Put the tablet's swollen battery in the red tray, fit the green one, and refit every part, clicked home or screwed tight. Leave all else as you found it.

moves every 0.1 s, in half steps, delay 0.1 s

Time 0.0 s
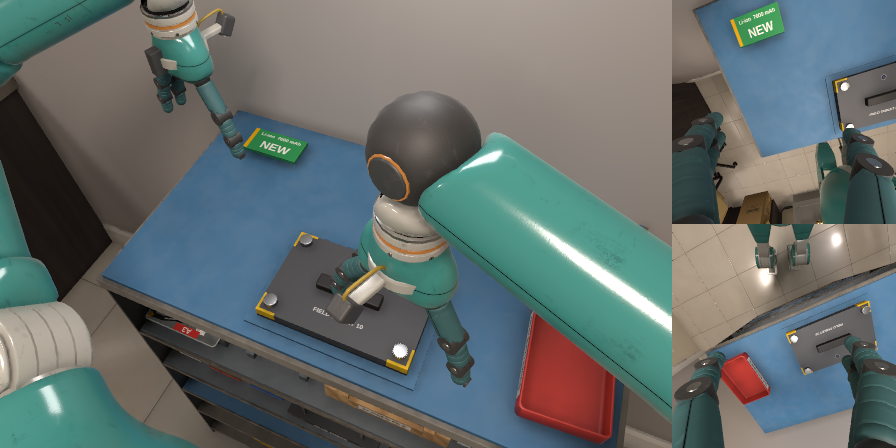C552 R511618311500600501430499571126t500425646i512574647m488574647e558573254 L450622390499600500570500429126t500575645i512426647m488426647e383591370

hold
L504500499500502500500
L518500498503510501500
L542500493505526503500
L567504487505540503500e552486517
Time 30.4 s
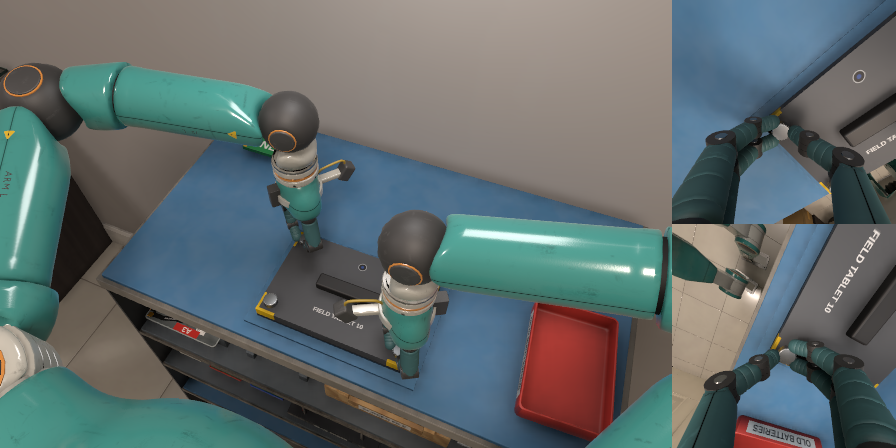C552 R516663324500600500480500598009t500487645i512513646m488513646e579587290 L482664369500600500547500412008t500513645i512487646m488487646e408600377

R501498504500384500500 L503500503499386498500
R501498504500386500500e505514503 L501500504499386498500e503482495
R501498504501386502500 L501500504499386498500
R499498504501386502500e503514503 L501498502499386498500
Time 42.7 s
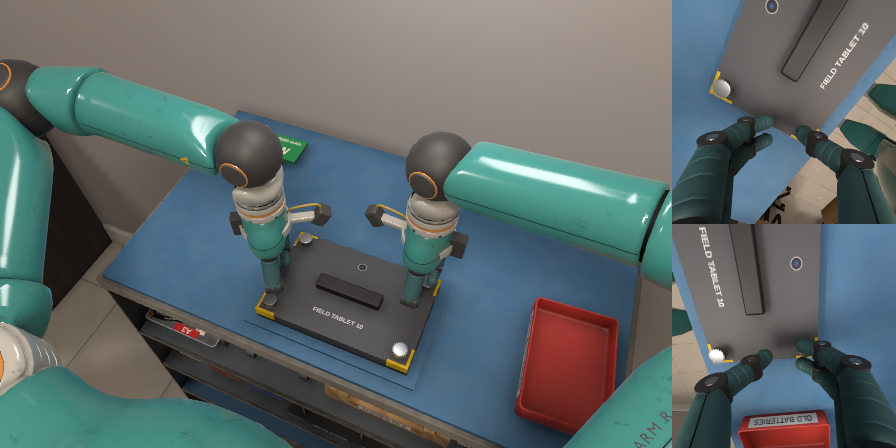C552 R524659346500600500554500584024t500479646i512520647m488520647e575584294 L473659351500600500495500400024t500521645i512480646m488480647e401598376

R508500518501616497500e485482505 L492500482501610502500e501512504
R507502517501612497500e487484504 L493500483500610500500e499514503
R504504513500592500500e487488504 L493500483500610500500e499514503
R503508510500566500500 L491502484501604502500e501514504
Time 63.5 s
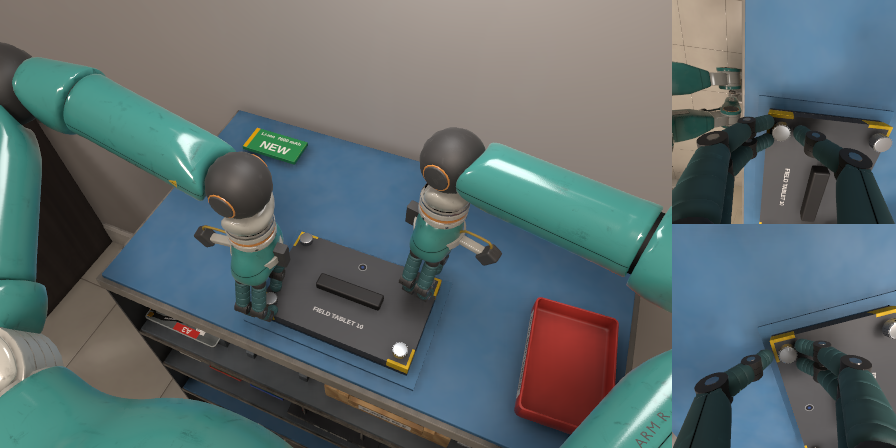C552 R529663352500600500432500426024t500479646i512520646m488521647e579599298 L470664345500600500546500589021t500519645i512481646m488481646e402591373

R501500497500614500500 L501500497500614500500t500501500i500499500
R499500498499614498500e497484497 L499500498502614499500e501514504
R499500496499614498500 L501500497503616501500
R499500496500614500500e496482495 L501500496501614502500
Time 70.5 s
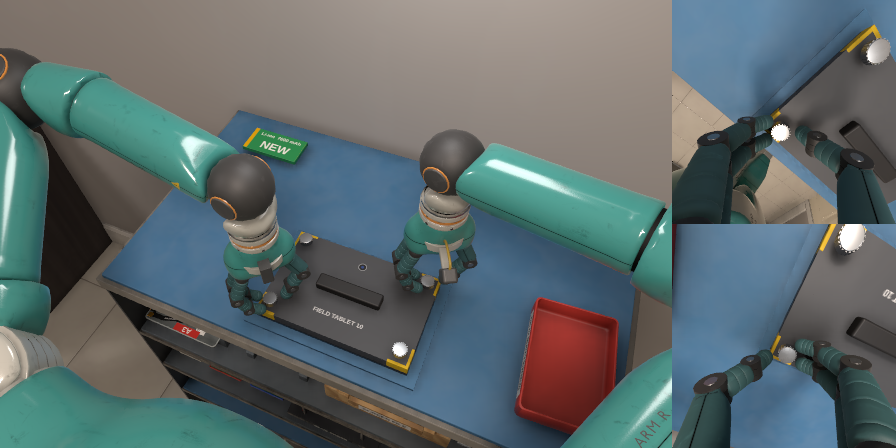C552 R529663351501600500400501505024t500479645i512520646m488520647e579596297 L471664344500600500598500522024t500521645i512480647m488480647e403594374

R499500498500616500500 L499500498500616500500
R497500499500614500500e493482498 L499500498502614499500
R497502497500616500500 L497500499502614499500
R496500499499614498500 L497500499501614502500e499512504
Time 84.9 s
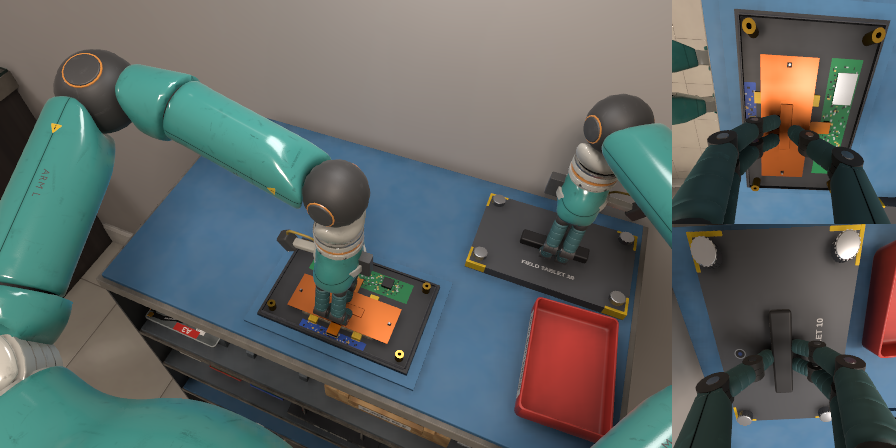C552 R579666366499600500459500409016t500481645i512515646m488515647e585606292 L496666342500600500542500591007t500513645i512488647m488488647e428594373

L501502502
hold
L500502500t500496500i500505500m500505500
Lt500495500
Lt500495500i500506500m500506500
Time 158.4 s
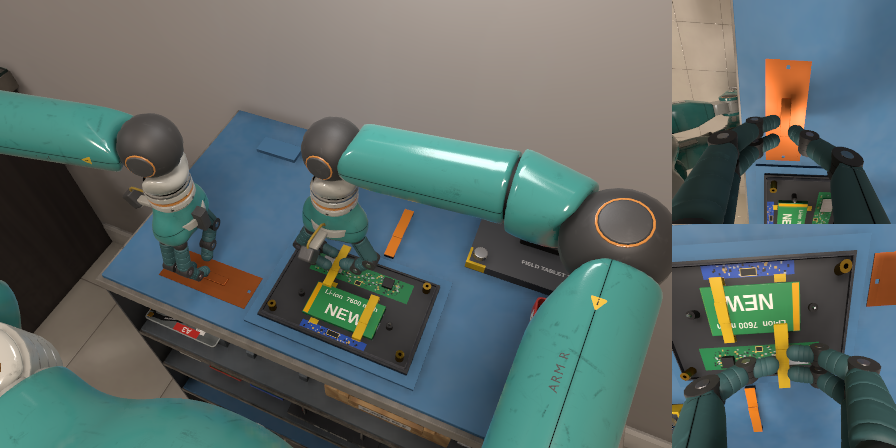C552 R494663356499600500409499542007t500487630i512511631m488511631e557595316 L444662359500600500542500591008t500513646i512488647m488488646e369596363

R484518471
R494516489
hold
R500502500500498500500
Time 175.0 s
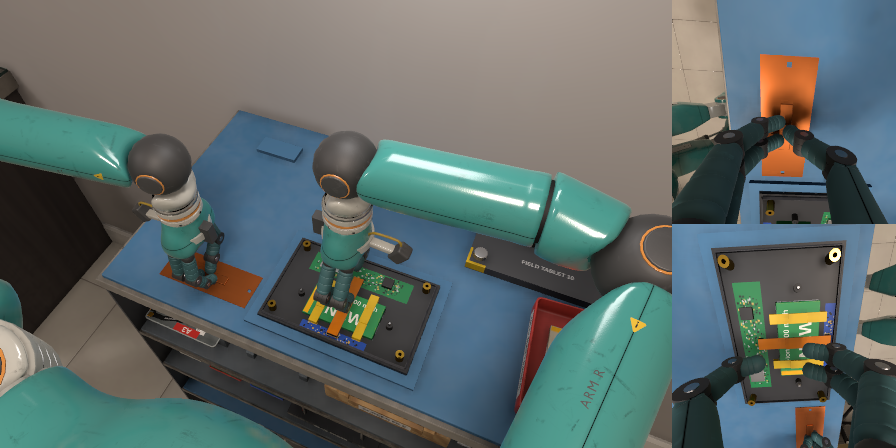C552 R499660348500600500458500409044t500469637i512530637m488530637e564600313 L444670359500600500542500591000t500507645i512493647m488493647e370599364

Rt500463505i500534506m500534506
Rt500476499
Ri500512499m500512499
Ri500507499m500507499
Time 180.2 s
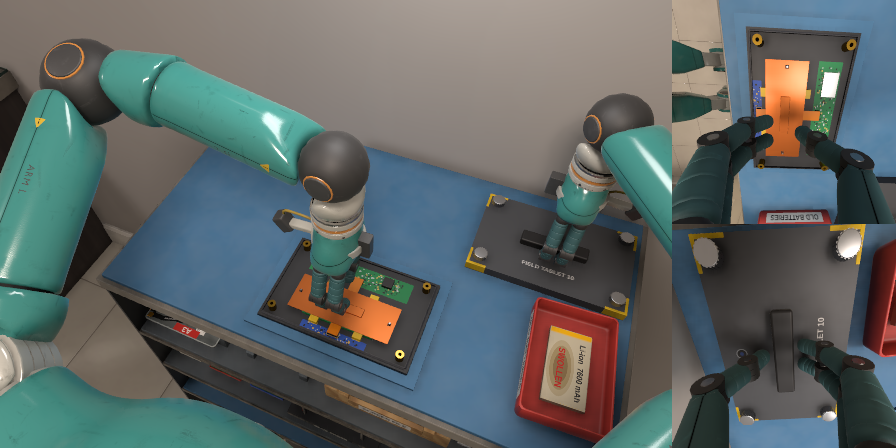C552 R579666366500600500458500409029t500476645i512522647m488522647e586610292 L496654342500600500543500590023t500521645i512480647m488481646e427589371

Rt500505500i500495500m500495500 L532486580501552502500
Rt500505500i500495500m500495500 L537498595501562502500e518522505
Rt500501500i500499500m500499500 L542500602502566499500
Rt500506498i500496498m500496498 L541500600502566499500
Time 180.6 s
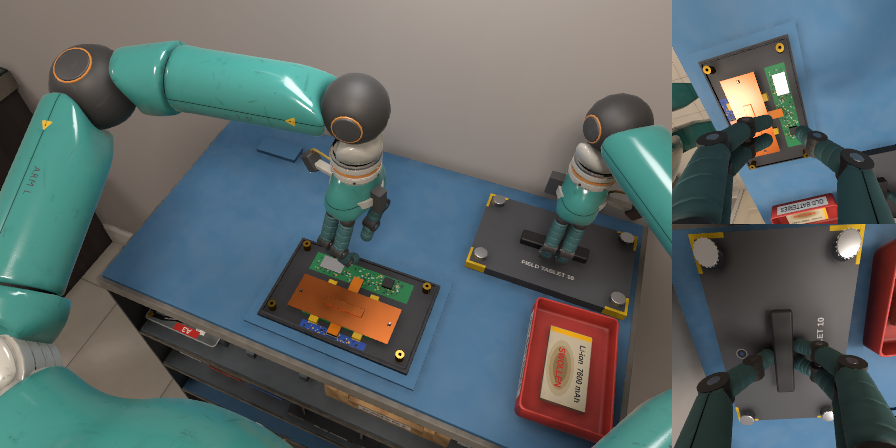C552 R579666366500600500458500409019t500481646i512518647m488518647e586610292 L503649359500600499573501568023t500521645i512480647m488480646e429592372

R500502500t500511495i500491496m500491496 L539502593502564499500
Rt500516493i500488495m500488495 L533502582502556499500
Rt500515494i500489496 L525500563502542499500
Ri500489496 L517500541502528499500
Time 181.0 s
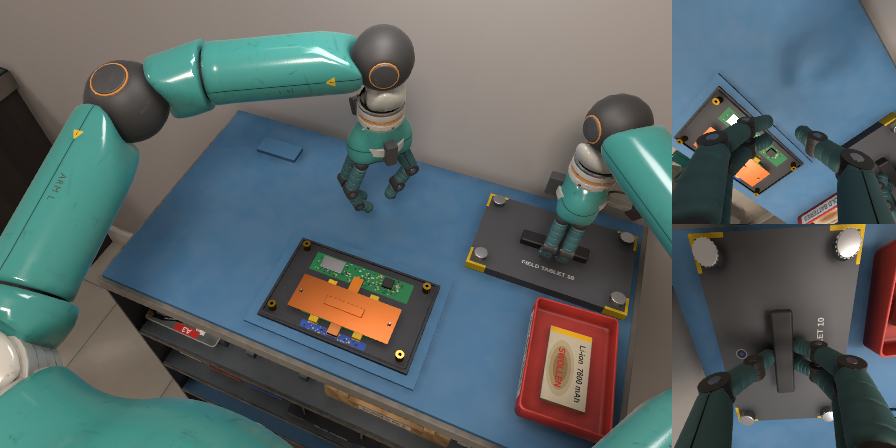C552 R579666366500600500458500409017t500482645i512517646m488517646e586610292 L511649379500600499596500528023t500521645i512480647m488480646e437598372

L509500520502514499500
L502500506
hold
L500500500
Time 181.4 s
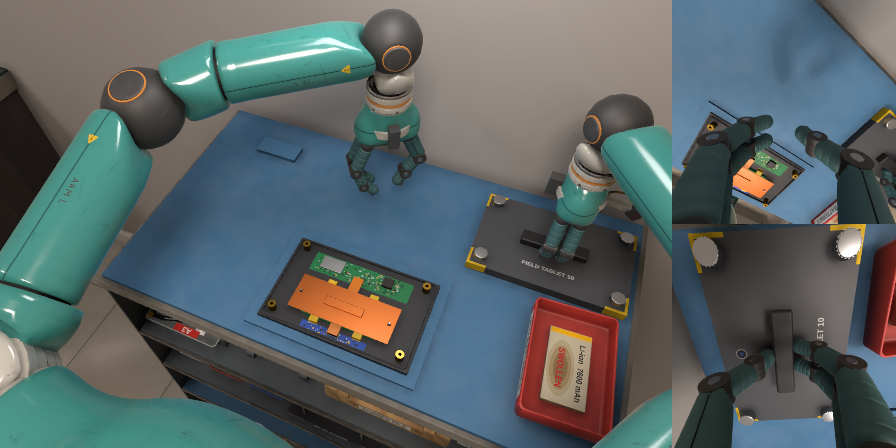C552 R579666366500600500458500409017t500483645i512516646m488516646e586610292 L513649385500600499599500515023t500521645i512480647m488480646e440599371

hold
R500496500
R500492500
R500488500
R500482500
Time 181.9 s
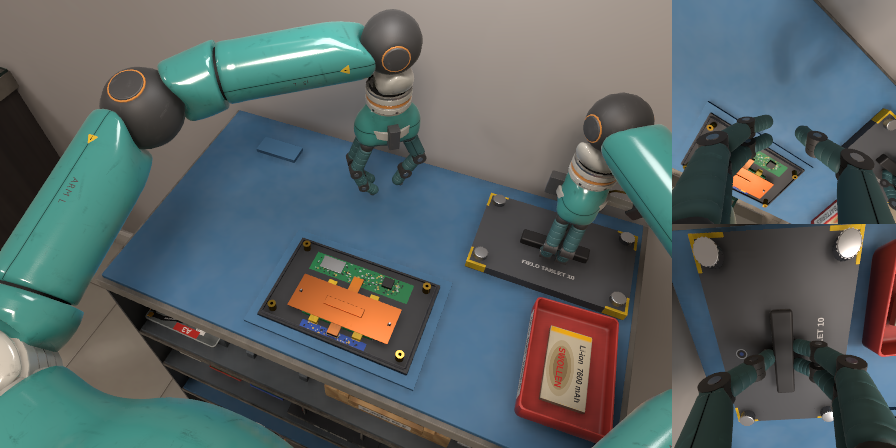C552 R579665366500600500458500409017t500483645i512516646m488516646e586610292 L513649385500600500599500516023t500521645i512480647m488480646e440599371

R496468499e496480499 Le500500500
R489456497
R461462490
R429476483
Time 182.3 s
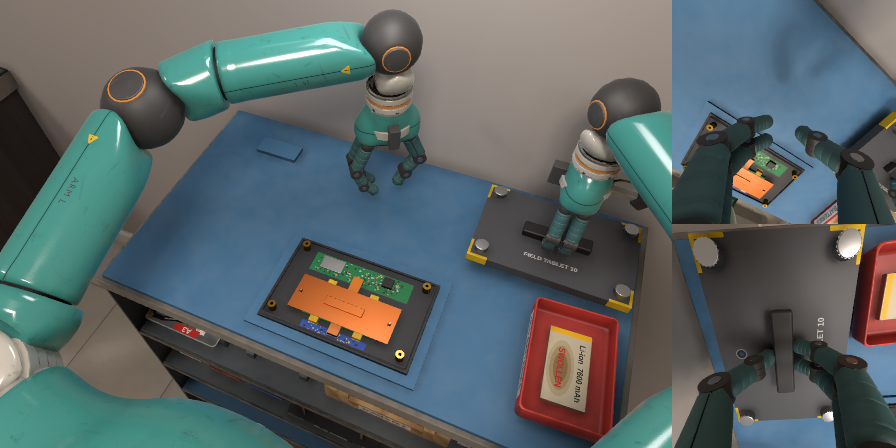C552 R578659366500600500458500409017t500483645i512516646m488516646e585606292 L513649385500600500599500516023t500521645i512480647m488480646e440599371

R407488478
R395496475e495490504
R391498475e489488512
R391498475e483486520
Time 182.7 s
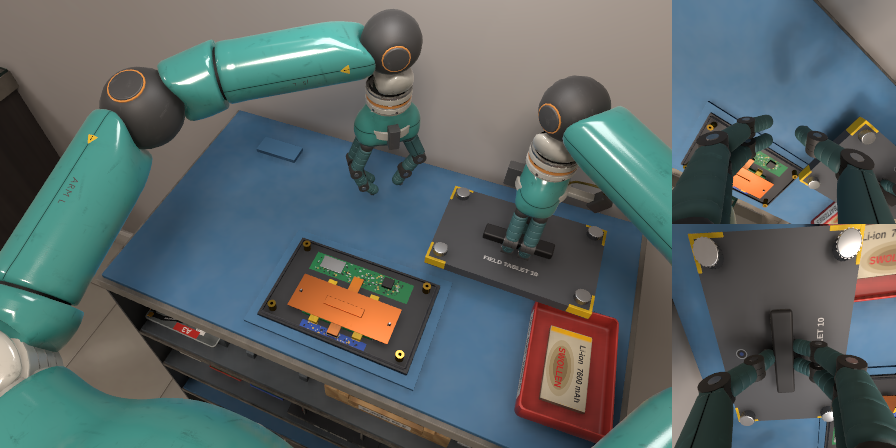C552 R559656362500600500458500409017t500483645i512516646m488516646e585604292 L513649385500600500599500516023t500521645i512480647m488480646e440599371

R393500476
R393500476
R393500474
R391498475
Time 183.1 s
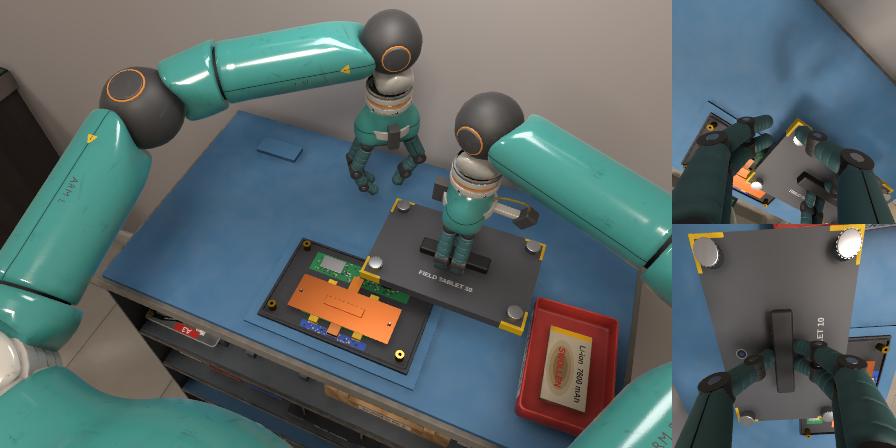C552 R535656356500600500458500409017t500483645i512516646m488516646e580602298 L513649385500600500599500516023t500521645i512480647m488480646e440599371

R391498476e455484544
R395498475
R407502478
R423508483
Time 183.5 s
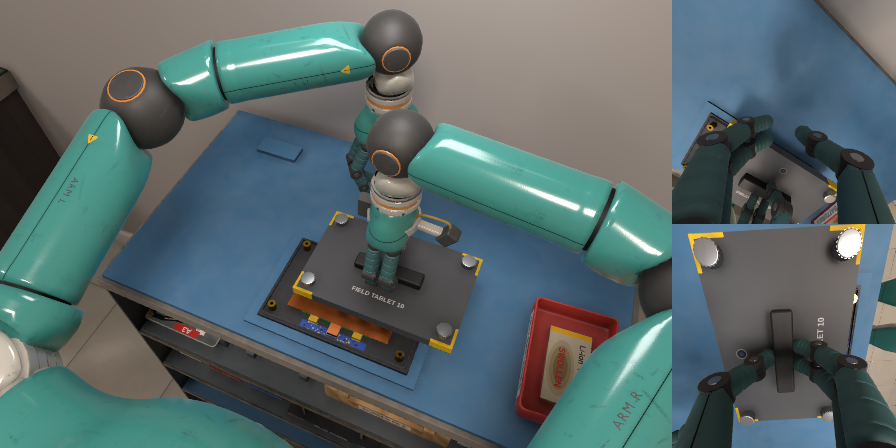C552 R511656351500600500458500409017t500483645i512516646m488516646e571599307 L513649385500600500599500516023t500521645i512480647m488480646e440599371

R455518490
R484524497
R497518499
R500508500
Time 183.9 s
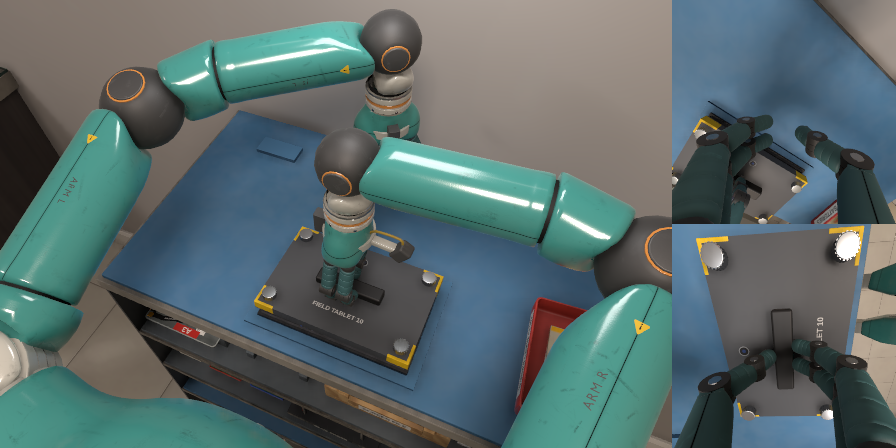C552 R500659348499600500458500409017t500483645i512516646m488516646e565601313 L513649385500600500599500516023t500521645i512480647m488480646e440599371

hold
hold
R500500500
hold
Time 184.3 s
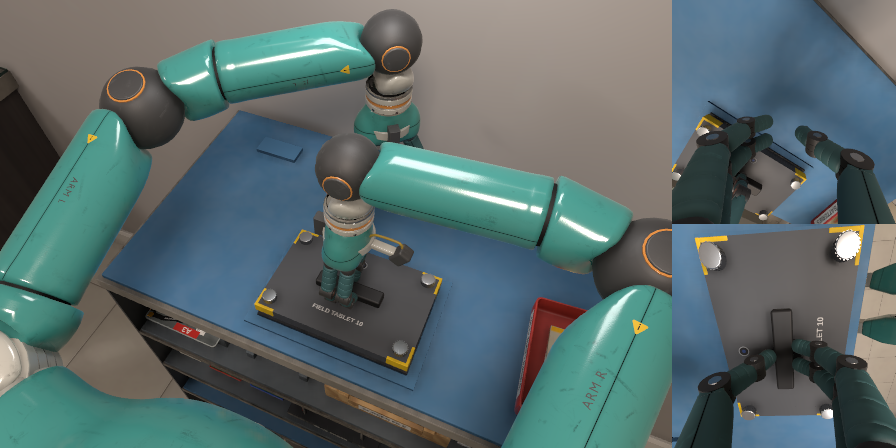C552 R499661348499600500458500409017t500483645i512516646m488516646e565601313 L513649385500600500599500516023t500521645i512480647m488480646e440599371

hold
hold
R499496498504498499500
R499492498506498498500
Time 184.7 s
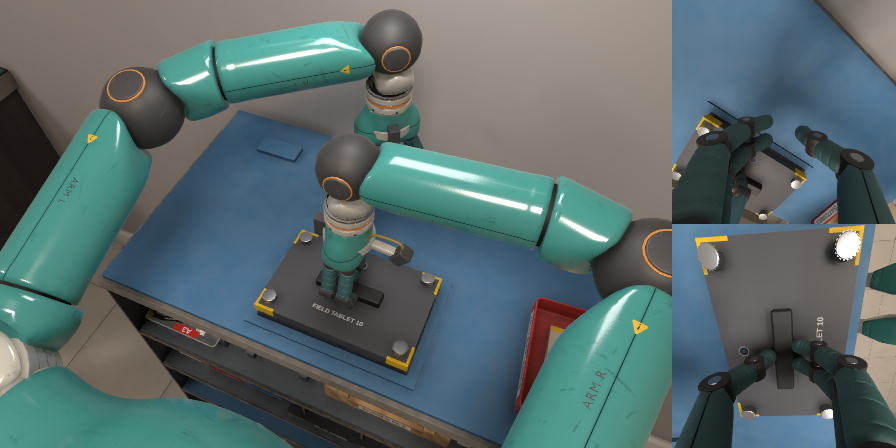C552 R499661348499600500458500409017t500483645i512516646m488516646e565601313 L513649385500600500599500516023t500521645i512480647m488480646e440599371

R500494500504500499500
hold
hold
hold
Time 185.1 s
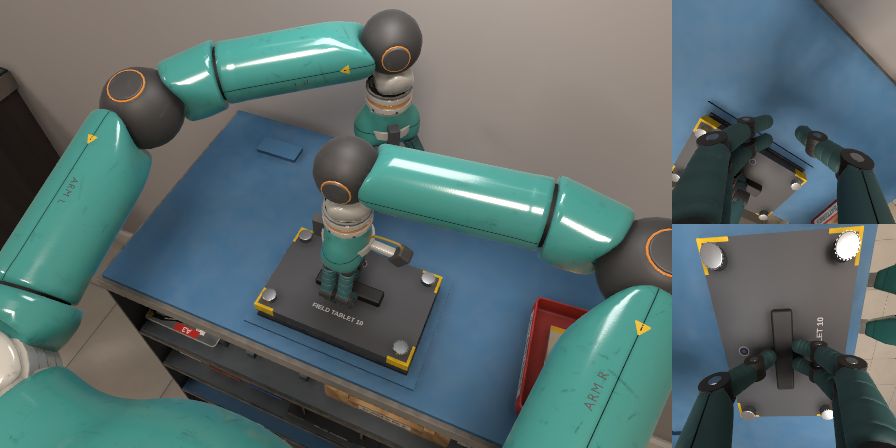C552 R499660348500600503458503409017t500483645i512516646m488516646e565601312 L513649385500600500599500516023t500521645i512480647m488480646e440599371

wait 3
R500502500
hold
R500502500
R500502500
R500504500
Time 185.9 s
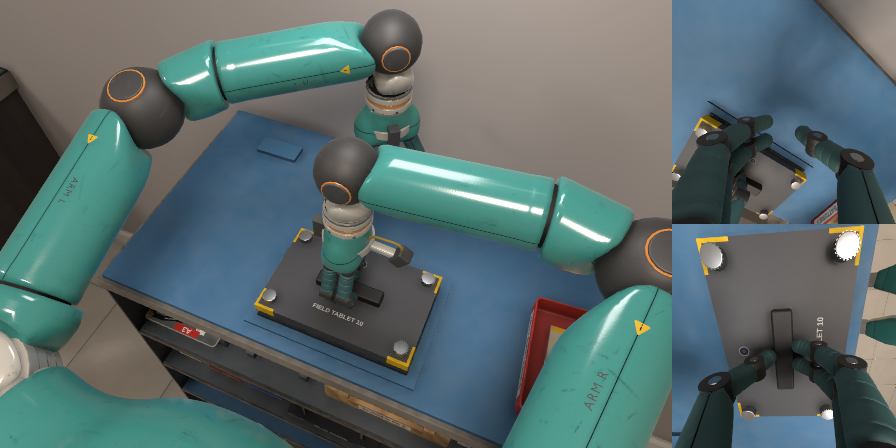C552 R499660348500600503458503409017t500483645i512516646m488516646e565601312 L513649385500600500599500516023t500521645i512480647m488480646e440599371

hold
R499502498
hold
hold
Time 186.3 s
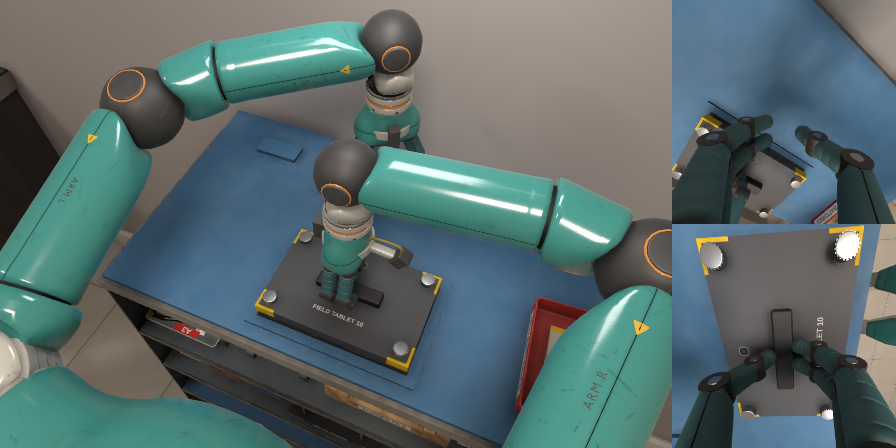C552 R499661348500600503458503409017t500483645i512516646m488516646e565601313 L513649385500600500599500516023t500521645i512480647m488480646e440599371

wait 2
R501500502
hold
R500502500
R500502500
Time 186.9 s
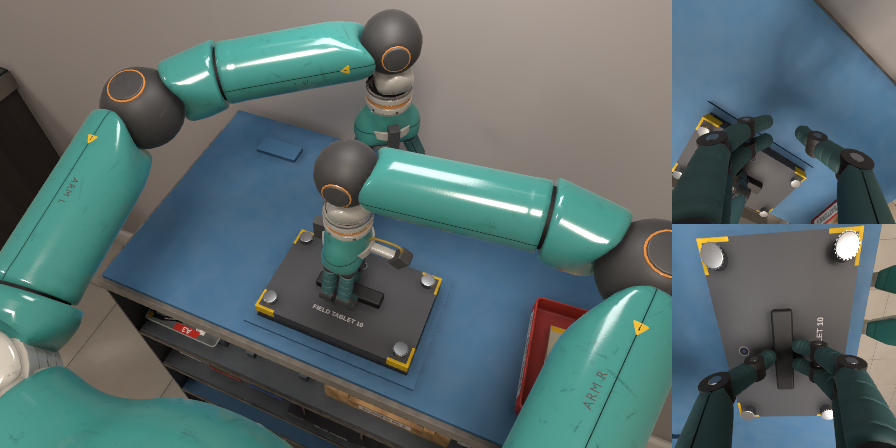C552 R500661348500600503458503409017t500483645i512516646m488516646e565601313 L513649385500600500599500516023t500521645i512480647m488480646e440599371

R500502500
R500502500
hold
hold
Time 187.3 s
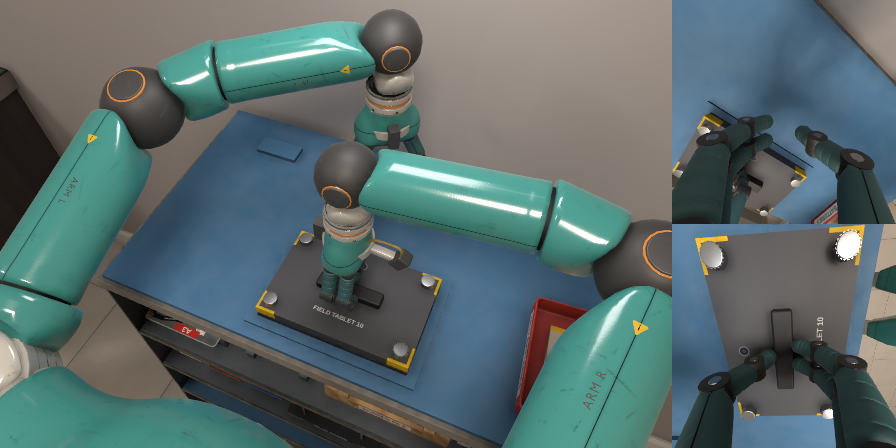C552 R500662348500600503458503409016t500483645i512516646m488516646e565602313 L513649385500600500599500516023t500521645i512480647m488480646e440599371

hold
R500500500t500507497i500494498m500494498 L483506493500476500500
Rt500501500i500499500m500499500 L465512484500448500500
Rt500498500i500502500m500502500 L453514479500426500500
R502498499500496500500t500499500i500501500m500501500 L448516477500410500500
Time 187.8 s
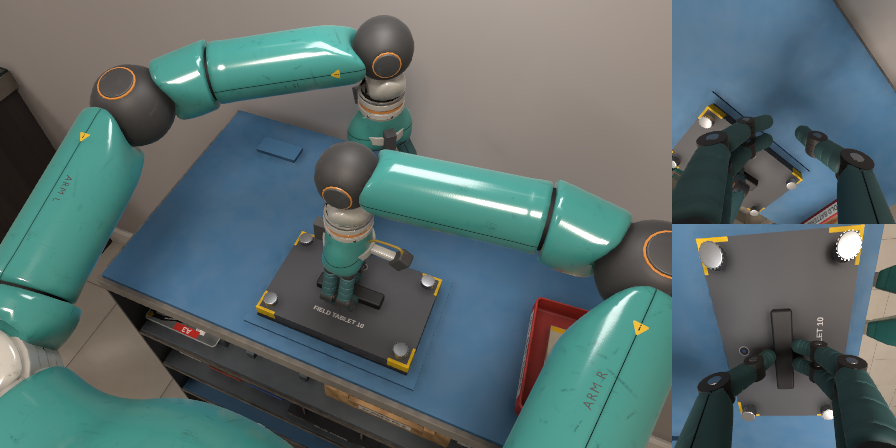C552 R500662348500600503458503409018t500482645i512517646m488517646e566602313 L510651383500600500594500534023t500521645i512480647m488480646e435599373

R506486492498474501500t500499500i500502500m500502500e504490492 L446518476500402500500e444486510
R513474481496448499500t500499500e511488488 L446518476499400498500e443484506
R532480456496422499500e532498471 L446516476497400499500e442486504
R549496431497404499500t500499500e556510452 L446518476498402501500e448486500
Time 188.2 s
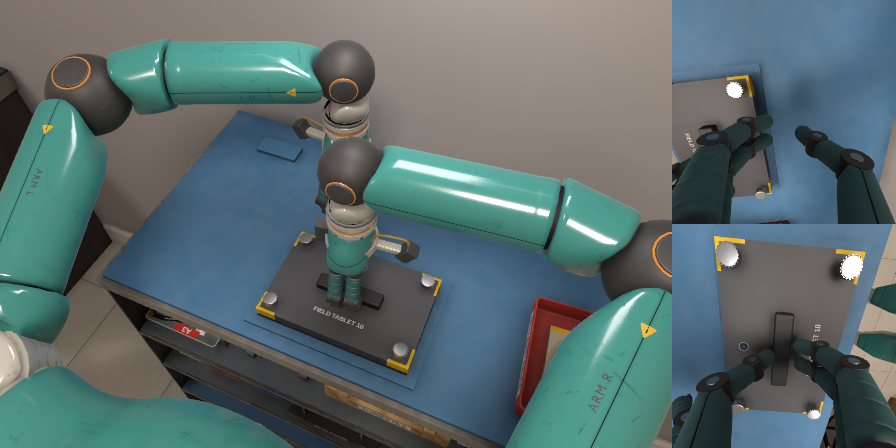C552 R501659346500600501478501403021t500481645i512519647m488519646e567600311 L498654378500600501548499588023t500521645i512480647m488480646e422596375

R556502425500398500500t500499500e559512443 L448518475498402501500
R552502428500400500500e556510440 L448516477498400501500
R537502446500418500500t500499500i500501500m500501500 L456514481500400500500
R523502467500440500500 L468510487499404498500
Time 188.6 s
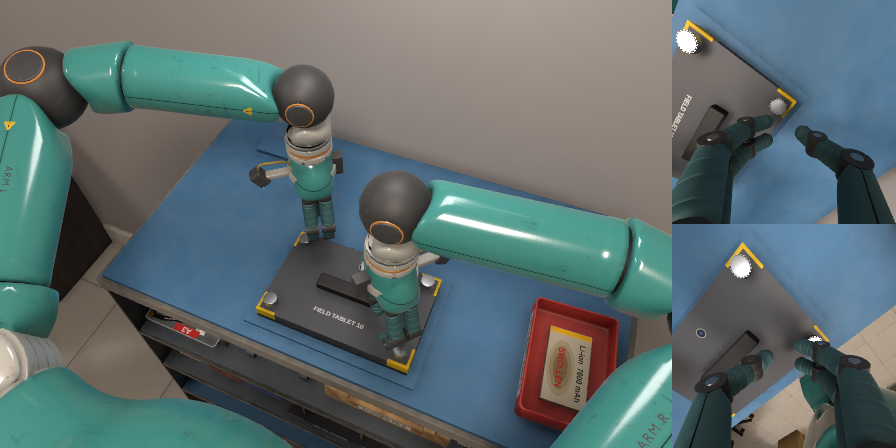C552 R512659330500600500550500413023t500480645i512519647m488519647e579603299 L486658372500600500475500597023t500521645i512480647m488480646e411593375

R513500483500464500500 L484506495497422499500
R506500492497484499500 L495502497498442501500
L500500500500466500500
R501500502500500500500 L500500500500484500500
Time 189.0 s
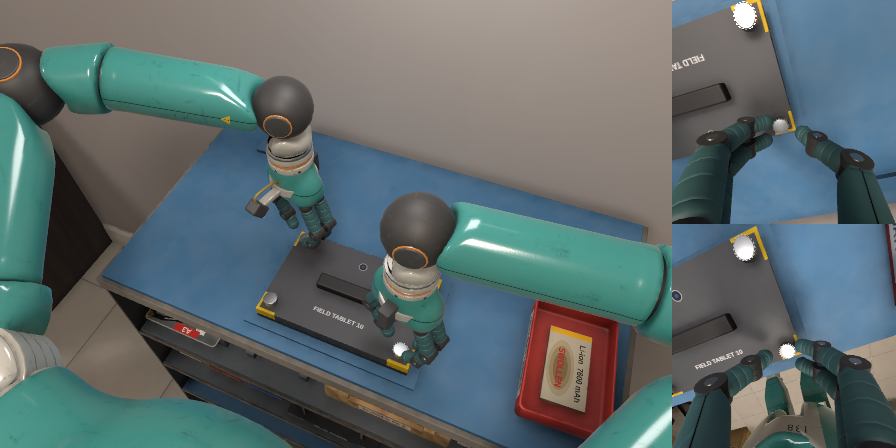C552 R515659325500600500574500433024t500479645i512520647m488520647e583604295 L481660371500600500425500566023t500521645i512480647m488480646e406592374

hold
R500500500
hold
hold
hold
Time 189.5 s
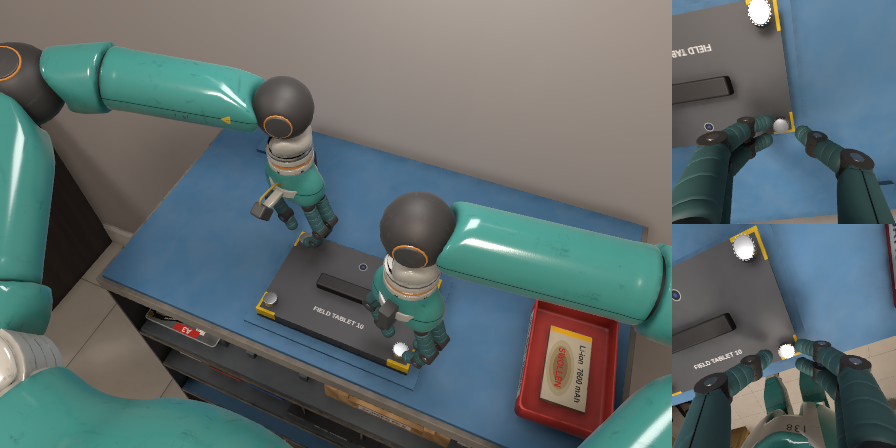C552 R515659325500600500574500433024t500479645i512520647m488520647e583604295 L481660371500600500420500560023t500521645i512480647m488480646e406592374

R497504499500496500500 L502504499500492500500
R497510497500492500500 L503510501500486500500
R497514497500490500500 L501514502500482500500
R497514499500488500500t500504500i500496500m500496500 L500514500500478500500t500496500i500504500m500503500
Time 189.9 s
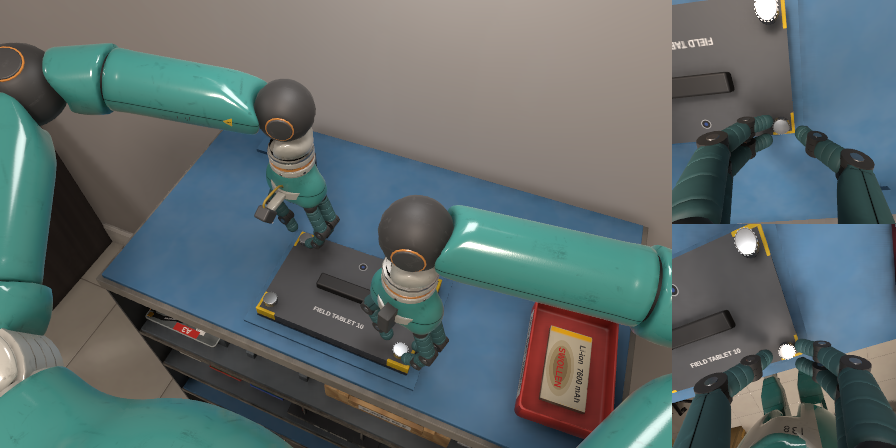C552 R515660325500600500577500436024t500479645i512520647m488520647e583605295 L481661371500600500416500554023t500521645i512480647m488480646e407592374

R499512498500490500500t500505500i500495500m500495500 L501512497500478500500i500505500m500504500
R500510500500492500500t500505500i500495500m500495500 L500510500500484500500t500496500
R500506500t500505500i500495500m500495500 L500506500500492500500t500496500i500505500m500504500
Rt500505500i500495500m500495500 Lt500496500i500505500m500504500
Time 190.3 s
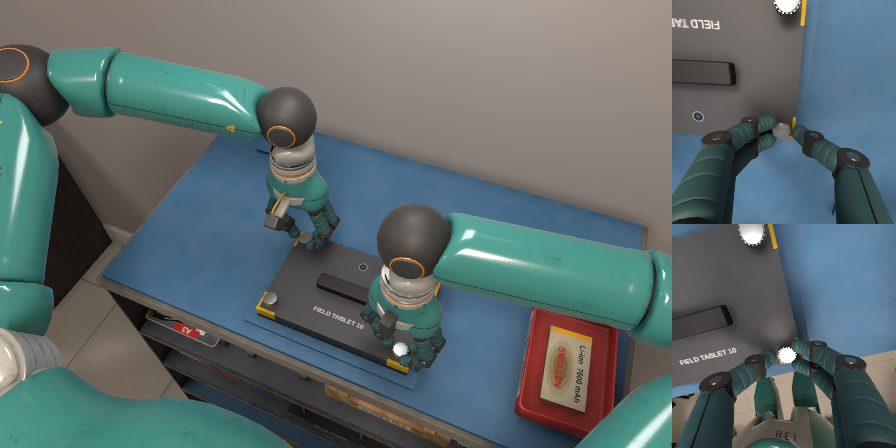C552 R515663325500600500581500441015t500484645i512516647m488516647e583607296 L482664371500600500409500542016t500517645i512484647m488484646e407593374

Rt500505500i500498500m500500499 Lt500496500i500499500m500504500
R500502500500506500500t500502499i500497499m500497499 L498500501500506500500t500501500m500504500
R501502502500530500500t500508496i500493497m500493497 L499500503500530500500t500497499i500504499m500502500
R501500502500558500500t500513494i500489496m500488496 L501502502500558500500t500492497i500510497m500506498e503504501
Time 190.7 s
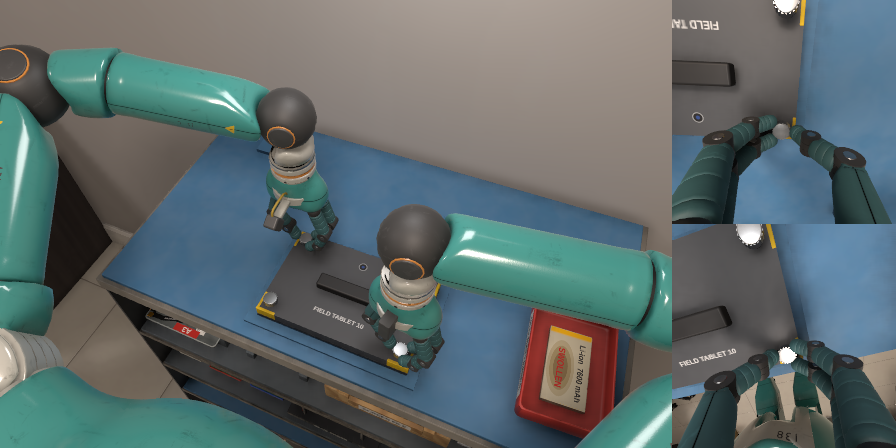C552 R515663325500600500580500440011t500486646i512514647m488515647e583607296 L482664370500600500410500543012t500515646i512484647m488486647e407593374

R501500502500586500500t500510496i500491497m500490497e499486496 L501502502501584502500t500491496m500506497
R503500501500604500500t500510496 L501500502501604502500t500491496i500509497m500507497
R503500501500612500500e500484494 L503500501500612500500t500490496i500510497
R503500501500614500500 L503500501500614500500t500489495i500511496m500508497
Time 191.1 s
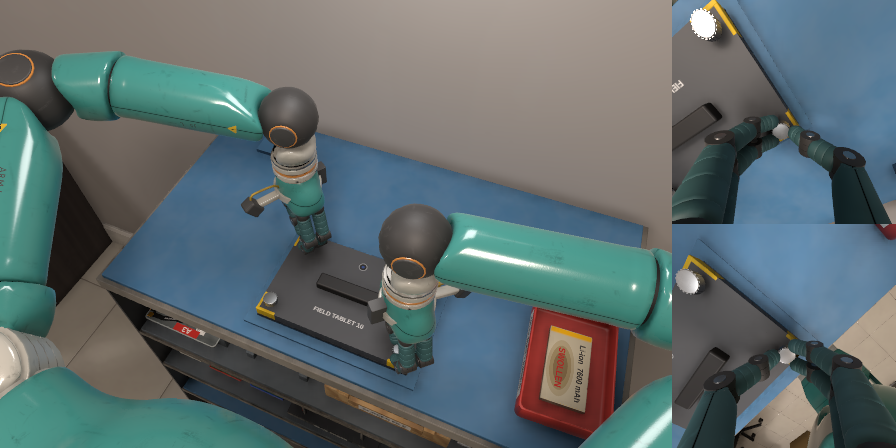C552 R515663325500600500521500402009t500487645i512513646m488514646e583605295 L482664371500600500460500592009t500513645i512486647m488487646e408595375

R502500499500614500500t500511495i500491496m500490496 L502500499501616502500t500488494i500512495m500509496
R502500499500614500500t500513494i500489495m500488495e498482494 L502500499501616502500t500489496i500511496m500508497e503512503
R502500499500616500500 L500500500500614500500t500491497i500509497m500506498
R501500497500614500500 L500500500502614499500
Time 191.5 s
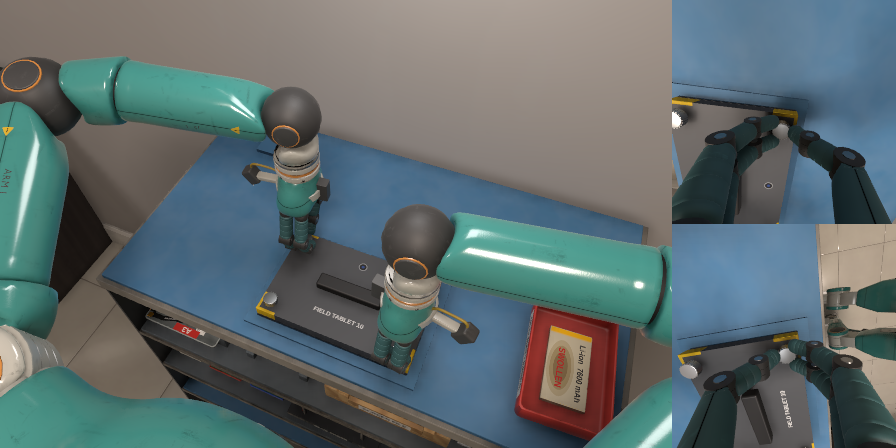C552 R516663325500600500438500421008t500487645i512513646m488513646e583601293 L483664371499600500545501589009t500513645i512486647m488488646e408598376

R499500498500614500500t500514493m500488495e497484497 L500500500502614499500t500489495i500510496m500507497e503510501
R499500498498616501500 L499500498501616502500t500488494i500512495m500509496
R499500498498614501500i500489496e496482495 L499500498501614502500t500486493i500513495m500510496
R499500498499616498500 L499500498500614500500
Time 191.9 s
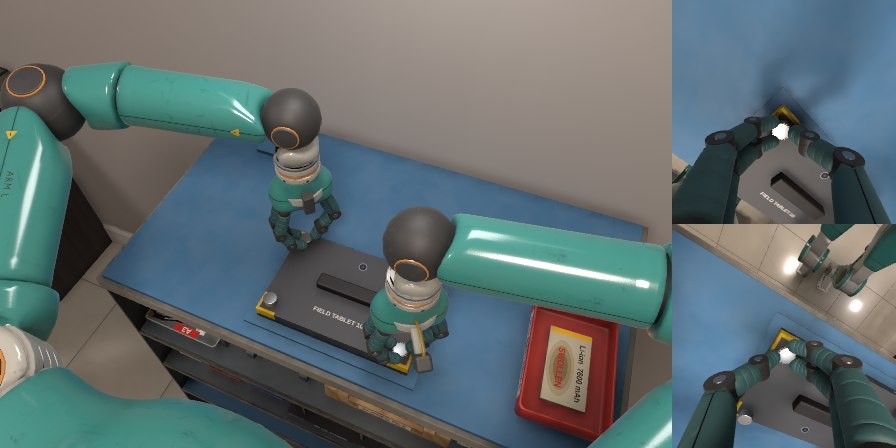C552 R516663324500600500400500497008t500487645i512512646m488513646e583598292 L483664370500600500597500523008t500513645i512487647m488488646e408601377

R497500499499616498500 L499500498500616500500e499510503
R497500499500614500500 L497500499500616500500
R497500499500614500500 L497500499501616502500
R497500499500614500500e494482496 L498500501501614502500e499508503
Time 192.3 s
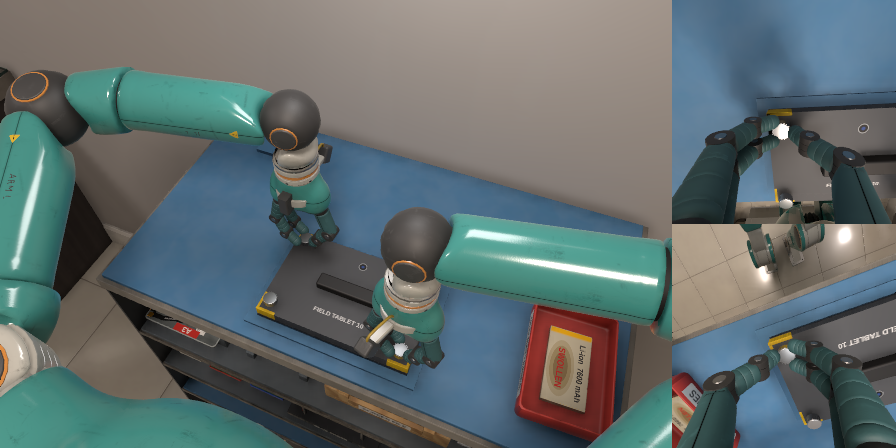C552 R516663324500600500433500574008t500487645i512512646m488513646e582594292 L483664370500600500580500440008t500513645i512487646m488488646e408604377

R497500499500616500500 L498500501500614500500
R497500499500616500500 L498500501500616500500
R496500501499614498500e492480501 L498500501500616500500
R496500501499614498500 L498500501500614500500
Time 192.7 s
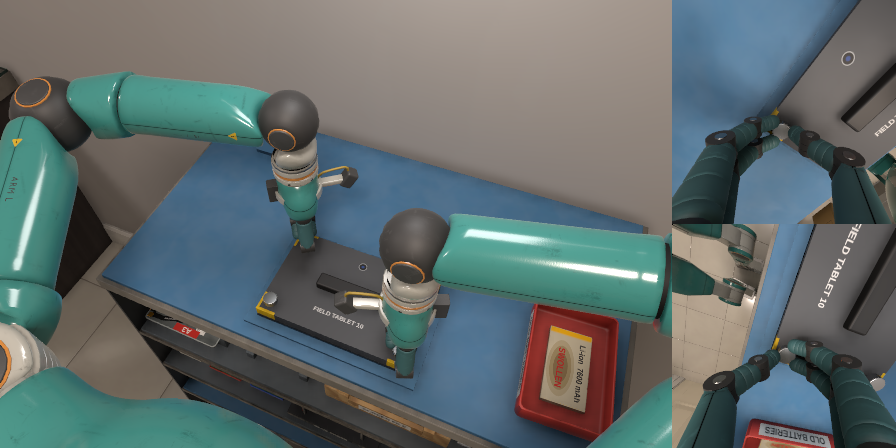C552 R515663324500600500515500599008t500487645i512512646m488513646e581591291 L482664369500600500504500400008t500513645i512487646m488488646e408606378

R496500501500614500500 L496500501500614500500e498504501
R499500503500616500500 L498500501501616502500
R499502503502616499500e492480496 L499500503501614502500
R499500503501612497500 L499500503500612500500
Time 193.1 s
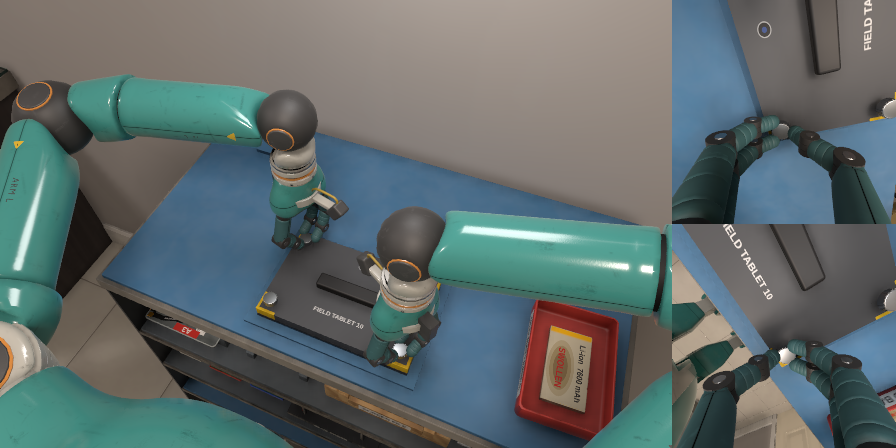C552 R515663324500600500585500552008t500487645i512512646m488513646e579587291 L482664370500600500427500432008t500513645i512487647m488488646e407608378

R499500503500596500500 L499500503500596500500t500488494i500512495m500507497
R498502501500572500500 L499500503500574500500t500486494i500513495m500508497
R500500500500542500500 L500500500500542500500t500491496i500510496m500505498
hold
